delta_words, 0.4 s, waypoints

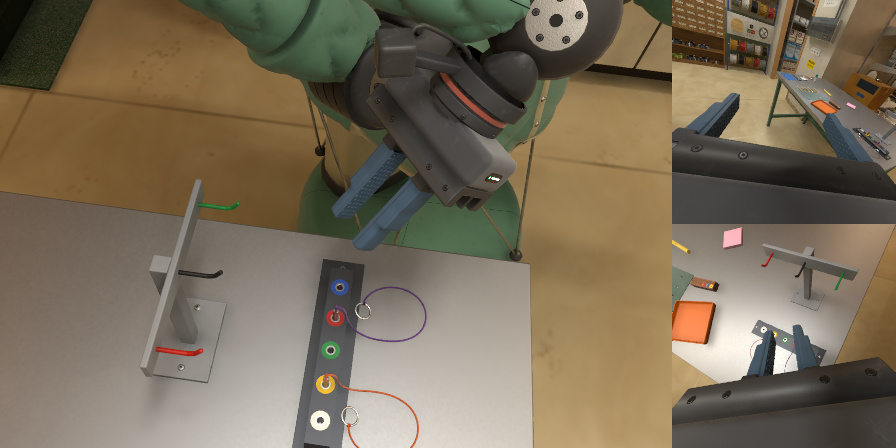R 37 456 280, -57 75 -34, -48 3 88, 24. L 728 367 246, -52 7 -85, -85 -5 52, 110. Camera 673, 3 85 52, 100 -4 0

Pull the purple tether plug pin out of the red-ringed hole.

R right 11 down 16 away 4 tipaway 3 cw 7 tipright 3 L right 0 tipaway 0
